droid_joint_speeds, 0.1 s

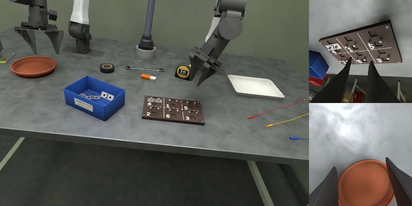R joints -15 -17 127 53 82 109, 345 -308 910, 32 6 -94, 80 -54 24, 75. L joints 6 1 111 48 68 -22, 371 222 896, 28 -40 -87, 56 81 -19, 28. Camera 1008 119 1228, -82 -3 -58, -12 99 11

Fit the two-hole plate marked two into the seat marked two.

[0.00, 0.00, 0.00, 0.00, 0.00, 0.00, 0.00, 0.22, 0.16, -0.09, -0.01, -0.09, -0.41, 0.63]
